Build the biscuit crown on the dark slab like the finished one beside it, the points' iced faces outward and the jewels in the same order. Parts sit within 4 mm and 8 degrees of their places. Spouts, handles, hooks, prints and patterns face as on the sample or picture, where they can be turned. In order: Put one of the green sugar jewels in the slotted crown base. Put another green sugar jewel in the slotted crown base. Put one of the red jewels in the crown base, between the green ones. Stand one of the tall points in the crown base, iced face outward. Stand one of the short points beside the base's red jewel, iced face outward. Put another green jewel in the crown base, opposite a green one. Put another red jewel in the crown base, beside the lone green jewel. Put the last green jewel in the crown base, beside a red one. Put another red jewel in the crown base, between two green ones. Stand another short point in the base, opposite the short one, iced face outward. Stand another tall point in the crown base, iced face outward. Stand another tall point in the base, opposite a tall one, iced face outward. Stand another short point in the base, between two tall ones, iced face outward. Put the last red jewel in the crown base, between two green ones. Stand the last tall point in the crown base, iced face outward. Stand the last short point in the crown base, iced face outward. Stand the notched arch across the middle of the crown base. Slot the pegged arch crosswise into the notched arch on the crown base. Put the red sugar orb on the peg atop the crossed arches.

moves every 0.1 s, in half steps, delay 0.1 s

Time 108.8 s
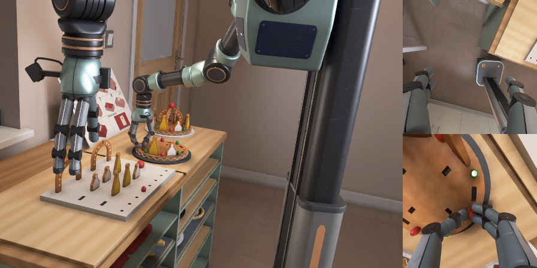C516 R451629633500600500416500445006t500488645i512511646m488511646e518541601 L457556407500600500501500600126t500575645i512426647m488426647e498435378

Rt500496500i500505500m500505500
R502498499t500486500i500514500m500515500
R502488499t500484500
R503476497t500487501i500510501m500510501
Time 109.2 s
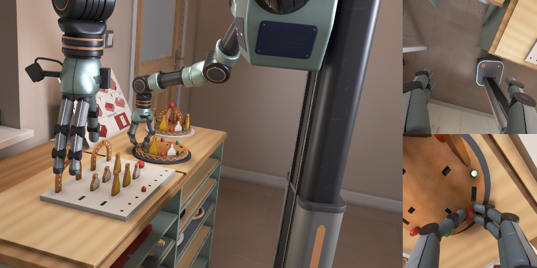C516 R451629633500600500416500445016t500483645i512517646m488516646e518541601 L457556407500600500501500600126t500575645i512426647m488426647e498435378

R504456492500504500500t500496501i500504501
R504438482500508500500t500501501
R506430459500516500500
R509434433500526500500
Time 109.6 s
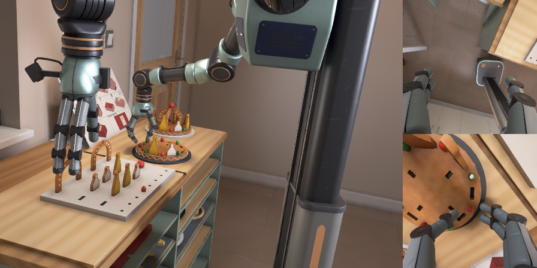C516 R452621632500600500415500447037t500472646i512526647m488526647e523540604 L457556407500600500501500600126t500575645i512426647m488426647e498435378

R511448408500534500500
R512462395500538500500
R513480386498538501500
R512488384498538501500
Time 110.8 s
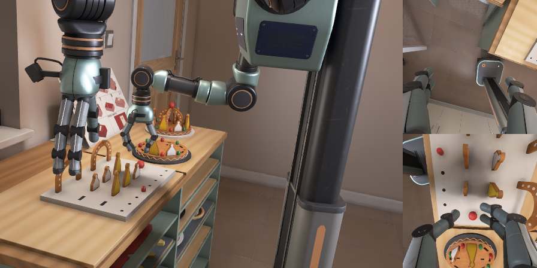C516 R458612569500600500402500521036t500473646i512526647m488526647e537559571 L457556407500600500501500600126t500575645i512426647m488426647e498435379

R503520480
R502512493
R503504501500500500500
hold
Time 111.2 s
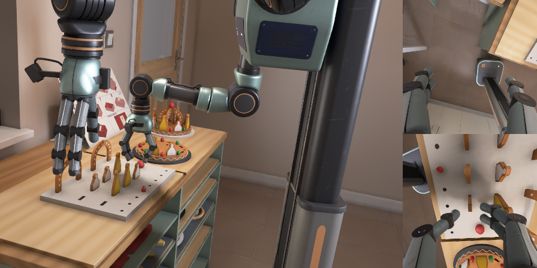C516 R459617562500600500404500529036t500473646i512526647m488526647e538560563 L457556407500600500501500600126t500575645i512426647m488426647e498435379

hold
hold
hold
R501500502
R501500504
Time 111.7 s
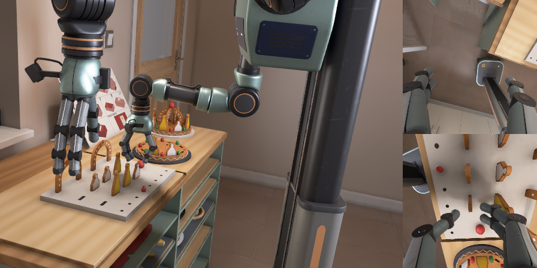C516 R459617562500600500404500529036t500473646i512526647m488526647e538560563 L457556407500600500501500600126t500575645i512426647m488426647e498435379

hold
R501498502
hold
hold
R502510499t500505500i500495500m500495500
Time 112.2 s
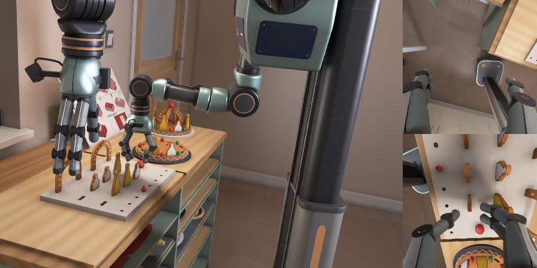C516 R458617562500600500404500529036t500473646i512526647m488526647e538560563 L457556407500600500501500600126t500575645i512426647m488426647e498435379

R502522499t500506500i500494500
R502536499m500495500
R502544499t500506500i500494500m500495500
R502540499t500506500i500494500m500495500
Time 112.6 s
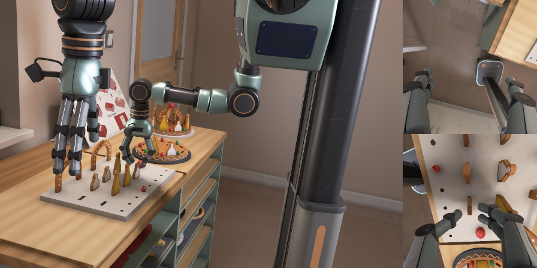C516 R458621562500600500404500529026t500478646i512522647m488522647e538560562 L457556407500600500501500600126t500575645i512426647m488426647e498435379

R502528499t500506500i500494500m500495500
R502514499t500506500i500494500m500495500
R502504499t500506500i500494500m500495500
Rt500506500i500494500m500495500
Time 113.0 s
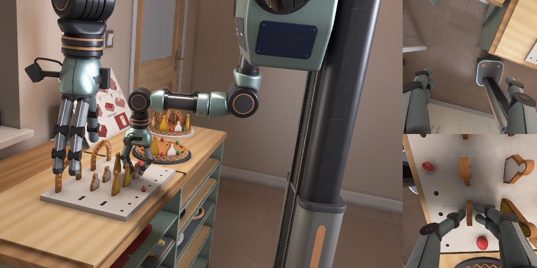C516 R458628562500600500404500529014t500485646i512515647m488516647e537560561 L457556407500600500501500600126t500575645i512426647m488426647e498435379

Rt500506500i500494500m500494500
Rt500506500i500494500m500494500
Rt500502499i500498499m500499499
Rt500506497i500495497m500496498
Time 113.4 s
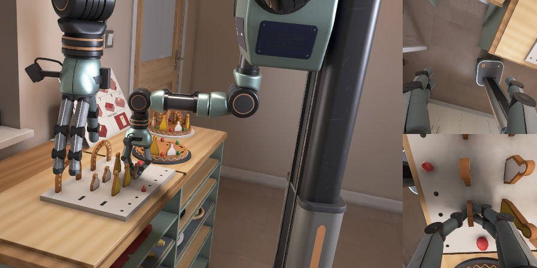C516 R458628562500600500404500529005t500489647i512511648m488512647e538560561 L457556407500600500501500600126t500575645i512426647m488426647e498435379

Rt500511494i500492495m500493496
R501492502t500513493i500490495m500490496
R501480502t500512494
R501460504i500490496
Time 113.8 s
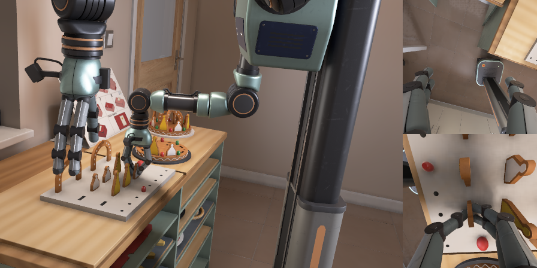C516 R458628562500600500404500529003t500491645i512510647m488511647e538560561 L457556407500600500501500600126t500575645i512426647m488426647e498435379

R502442506500496500500
R503432514500486500500
R502428523500476500500
R503434531500466500500
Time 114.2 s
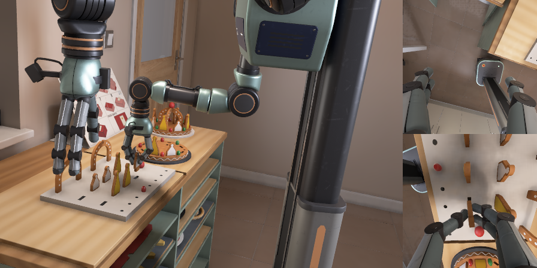C516 R458617563500600500403500525003t500491645i512510647m488511646e538560564 L457556407500600500501500600126t500575645i512426647m488426647e498435379

R503438537500462500500
R504442539499460498500
R504446539497460499500
R503456544498460501500
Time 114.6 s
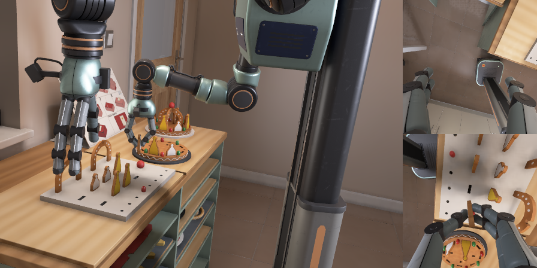C516 R459604570500600500400500500003t500491645i512510647m488511646e537557575 L457556407500600500501500600126t500575645i512426647m488426647e498435379

R504466552500458500500
R505482560500460500500
R506492566498460501500
R506500568497460499500
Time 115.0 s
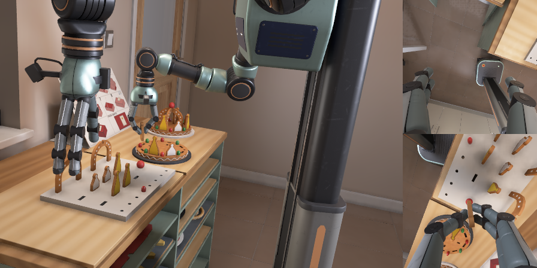C516 R459597580500600500404500471003t500491645i512510647m488511646e537551591 L457556407500600500501500600126t500575645i512426647m488426647e498435379

R504500569500460500500
R504500569500460500500
R506500568500460500500
R507500570498458501500
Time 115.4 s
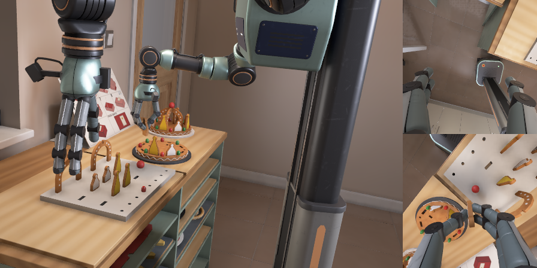C516 R460598594501600499417500445003t500491645i512510647m488511646e538541605 L457556407500600500501500600126t500575645i512426647m488426647e498435379

R506500568498458501500
R506500568498460501500
R505500571501460502500
R504500569501460502500
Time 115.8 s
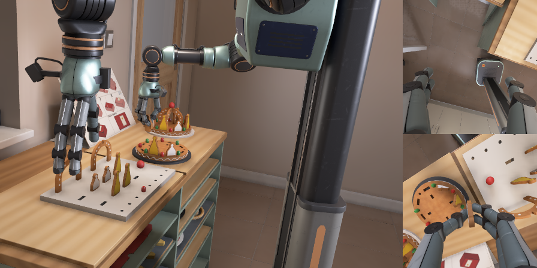C516 R461598608501600498436499423003t500491645i512510647m488511646e539530615 L457556407500600500501500600126t500575645i512426647m488426647e498435379

R506500568500458500500
R506500566500458500500
R506498568500460500500
R506498566499460503500
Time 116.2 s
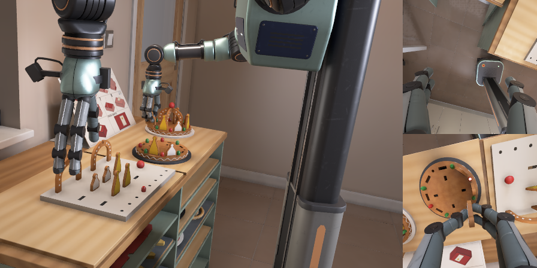C516 R461598623501600498461499408003t500491645i512510647m488511646e538523620 L457556407500600500501500600126t500575645i512426647m488426647e498435379

R506500566499460503500
R507506566500458500500
R505512560500458500500
R504526552500458500500
